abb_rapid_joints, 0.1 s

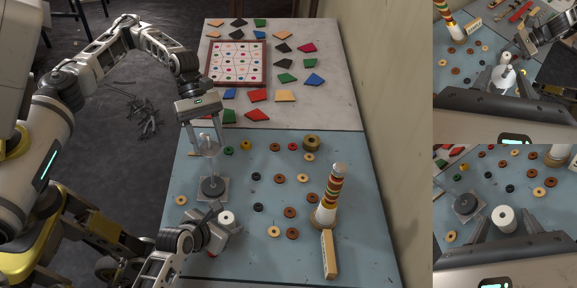R joints 67 33 -85 110 -132 43 28, 463 39 44, 41 64 -64, 84 -54 0, 67. L joints 86 76 -78 125 -72 50 -18, 415 162 189, 34 -68 -65, -89 -45 1, 53. Torso joints 334. Base. Camera 535 -427 848, -12 66 -74, 99 11 -5
T_ROB_R: MoveAbsJ [67.2,33.5,-85.0,110.3,-131.6,42.9,28.2], vmax, fine, tool0;
T_ROB_R: g_MoveTo 67.4;
T_ROB_L: MoveAbsJ [86.2,75.8,-77.9,124.8,-71.7,49.7,-18.1], vmax, fine, tool0;
T_ROB_L: g_MoveTo 53.2;
Set_torso [334.2];
Set_base [0.0,0.0,0.0];

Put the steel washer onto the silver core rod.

T_ROB_R: MoveAbsJ [66.8,33.2,-85.1,109.9,-132.2,42.6,28.2], vmax, fine, tool0;
T_ROB_L: MoveAbsJ [80.2,76.8,-80.7,125.4,-75.2,43.2,-21.6], vmax, fine, tool0;
T_ROB_L: g_MoveTo 43.2;
Set_base [-0.1,0.0,0.0];
